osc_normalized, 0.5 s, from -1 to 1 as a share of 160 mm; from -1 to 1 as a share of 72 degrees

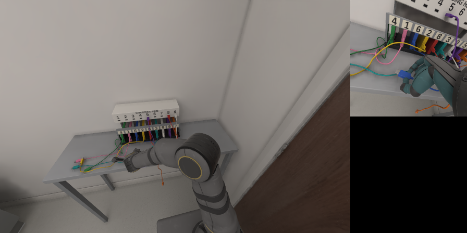R 462 297 890, 16 41 -90, 93 -38 0, 5, tips 15 26 90, 15 50 92, 5 37 54. Base. Camera 25 141 1483, 79 -17 -59, -21 -98 0

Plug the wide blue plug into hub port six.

[0.007, -0.069, 0.059, -0.001, 0.000, -0.028, 1.00, 0.000, 0.000, 0.000, 0.000, 0.000, 0.000, 0.000, 0.006, -0.006, 0.000, 0.000, 0.000]
